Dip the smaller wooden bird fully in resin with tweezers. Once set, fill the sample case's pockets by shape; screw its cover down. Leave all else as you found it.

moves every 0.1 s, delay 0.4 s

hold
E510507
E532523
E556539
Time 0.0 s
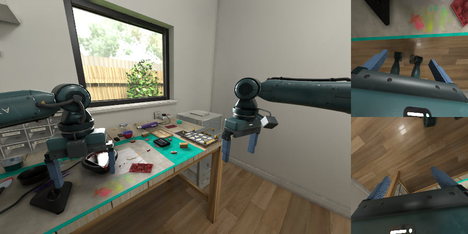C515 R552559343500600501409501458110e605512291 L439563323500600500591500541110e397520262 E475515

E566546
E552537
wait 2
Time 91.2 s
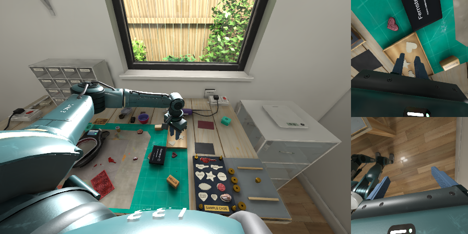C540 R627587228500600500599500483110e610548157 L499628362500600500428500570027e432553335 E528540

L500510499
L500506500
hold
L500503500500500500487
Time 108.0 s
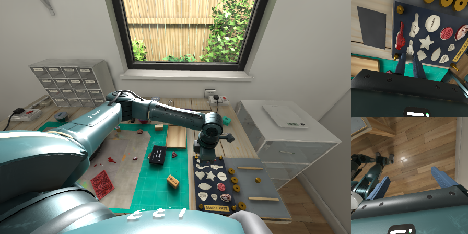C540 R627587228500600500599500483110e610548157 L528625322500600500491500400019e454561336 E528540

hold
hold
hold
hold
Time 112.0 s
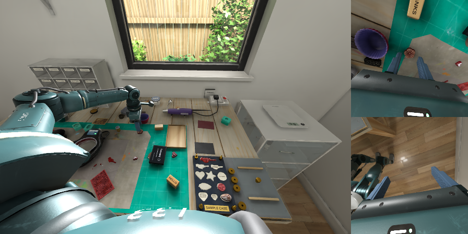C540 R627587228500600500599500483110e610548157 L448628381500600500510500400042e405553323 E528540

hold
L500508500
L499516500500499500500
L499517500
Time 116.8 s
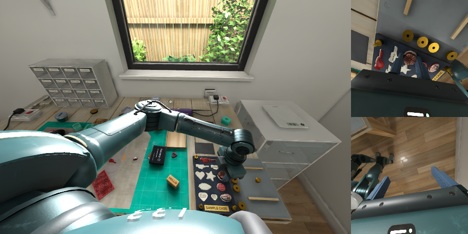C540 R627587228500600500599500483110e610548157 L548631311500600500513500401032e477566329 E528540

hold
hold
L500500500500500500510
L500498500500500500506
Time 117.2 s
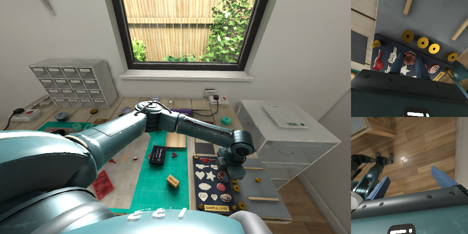C540 R627587228500600500599500483110e610548157 L548632311500600500514500401032e477567329 E528540

L500489500
L498478501500501500486
L485474504500509500500
L470476508499519500500
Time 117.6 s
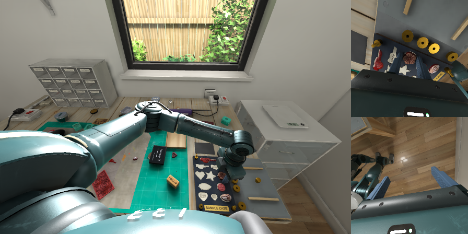C540 R627587228500600500599500483110e610548157 L548632311500600500514500401041e477567329 E528540

L456485511499528501500
L449495513499533501500e451488512
L447500513498534501500e447489508
L446500513498534501500e446491503
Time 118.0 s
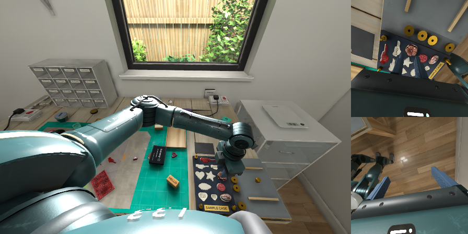C540 R627587228500600500599500483110e610548157 L544623312500600501504501400026e474563331 E528540

L446500513499535500500e444488499
L446500513499535500500e444489494
L447500513499534500500e445490489
L446500513499535501500
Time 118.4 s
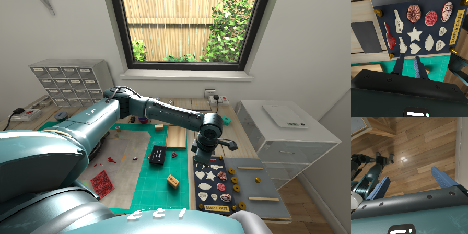C540 R627587228500600500599500483110e610548157 L522620318500600500457500410026e453558337 E528540

L446500513499535501500
L447500513498535500500
L447500513498535500500
L447500512499535500500
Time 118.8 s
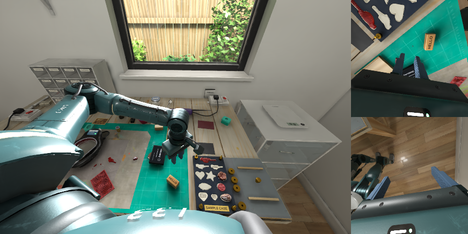C540 R627587228500600500599500483110e610548157 L498620324501600500418501443026e428553334 E528540

L447501513499535500500
L448502512499534500500
L455508511499530500500
L466514508499523500500
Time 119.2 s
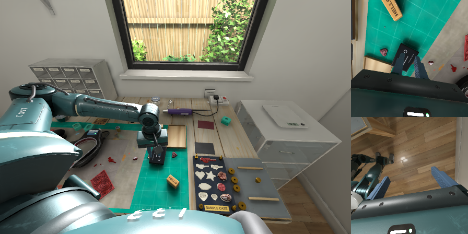C540 R628587228500600500599500483110e610548157 L475620330500600500400500492026e405549324 E528540

L482518505500513500500
L493518502
L499512500
hold
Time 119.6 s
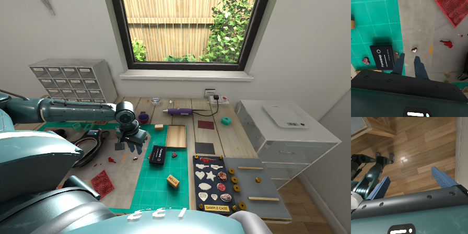C540 R628587228500600500599500483110e610548157 L454623336500600500408500538026e389546309 E528540

hold
hold
hold
L501508500
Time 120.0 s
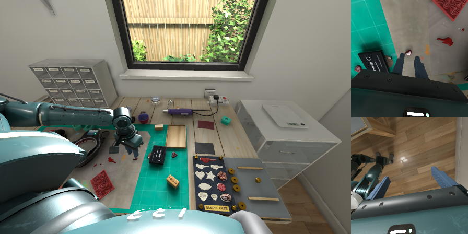C540 R627587228500600500599500483110e610548157 L451629336500600500411500545026e388546307 E528540

L502516499
L501517499
L500514500
L500512500
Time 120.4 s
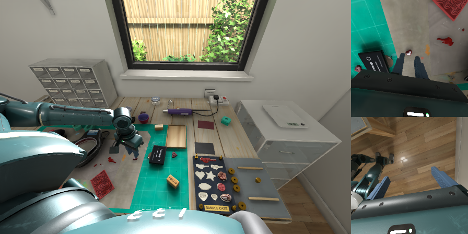C540 R627587228500600500599500483110e610548157 L451629336500600500411500545026e388546307 E528540

L500511500500500500486
L500506500
hold
hold
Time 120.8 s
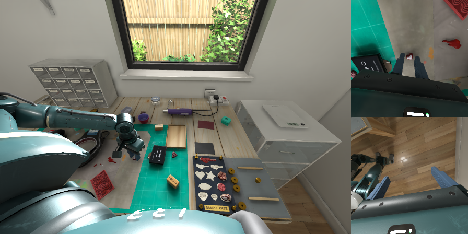C540 R627587228500600500599500483110e610548157 L451636336500600500411500545026e390548309 E528540

L498501501
L498492500500500500493
L500480500500499500504
L507470497500493500500
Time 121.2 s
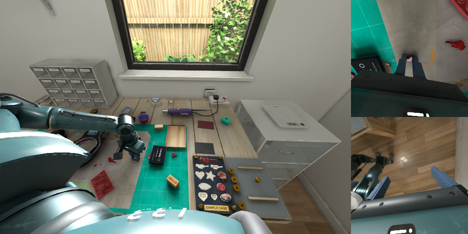C540 R627587228500600500599500483110e610548157 L452637336500600500411500545017e390549310 E528540

L515469492500486501500
L525479488501477501500e509498512
L533492484501469501500e517501521
L536499483501465500500
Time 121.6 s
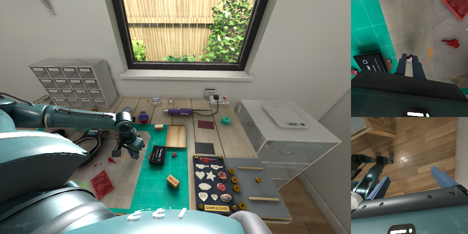C540 R627587228500600500599500483110e610548157 L452632336500600500410500543017e389547309 E528540

L537500482501464500500
L537500481501464500500
L537500481500464500500
L536500482500464500500
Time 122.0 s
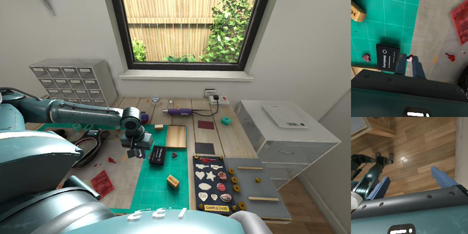C540 R627587228500600500599500483110e610548157 L464625330500600500400500506017e393547313 E528540

L537500482501464500500e537509522
L537500482501464500500
L538500481501463500500
L537501481501464500500
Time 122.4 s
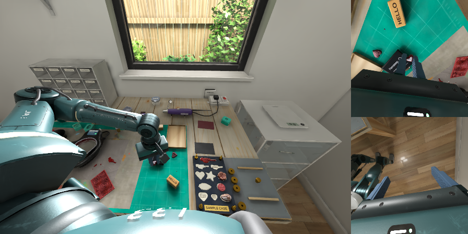C540 R627587228500600500599500483110e610548157 L480625321500600500411500454017e405551324 E528540

L537500482501464500500
L537500482501464500500
L537500482501464499500
L537500481501464499500
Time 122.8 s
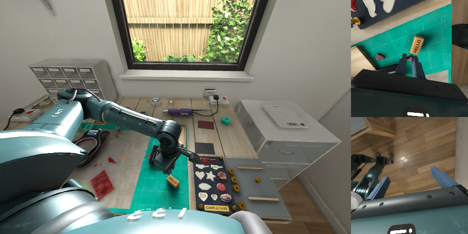C540 R627587228500600500599500483110e610548157 L496625313500600500447500415017e423557332 E528540

L537500481501464500500e544513498
L538500481501464500500e545512495
L537500481501464499500e541512492
L534500482501466499500
